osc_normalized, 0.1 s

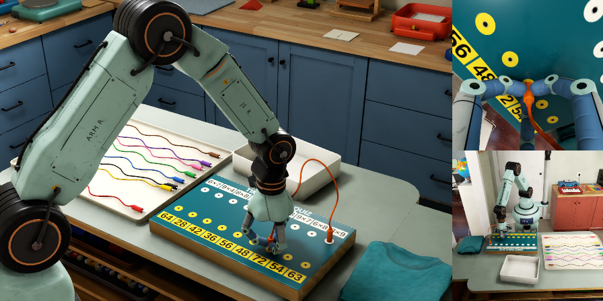R 402 -203 850, 0 0 -100, 45 -89 0, 7, tips 0 -10 132, 11 6 132, -11 6 132. Base. Camera -496 -724 1669, 71 50 -49, 57 -82 -2

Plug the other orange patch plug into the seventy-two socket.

[0.000, 0.000, -0.016, 0.000, 0.000, 0.000, 1.00, 0.000, -0.068, 0.064, 0.086, 0.055, 0.108, -0.088, 0.047, 0.110, 0.000, 0.000, 0.000]
